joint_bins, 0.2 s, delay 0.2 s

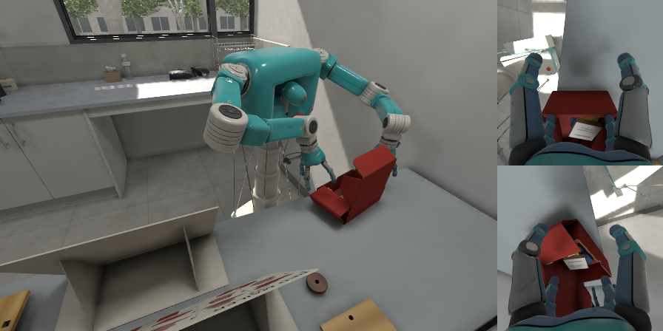R joints 68 60 -82 131 58 -62 -2, 375 -155 128, 26 26 -93, -9 97 25, 113, tips 0 -65 125, 62 0 126, 0 62 126, -63 0 126. L joints 64 27 -63 76 -111 88 94, 499 104 81, -1 -3 -100, 81 58 -2, 126, tips 0 73 123, 73 0 123, 0 -73 123, -73 0 123. Torso joints 497. Base. Camera 677 -798 630, -59 57 -57, 69 72 0

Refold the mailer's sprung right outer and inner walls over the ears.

111 145 126 122 114 174 102 220 128 131 128 125 128 128 128 125 128 132 128 128 128 128 128 128 128 128 128 236 128 128 128 128 128 128 128 128 128 128 128 128 128 128 128 128
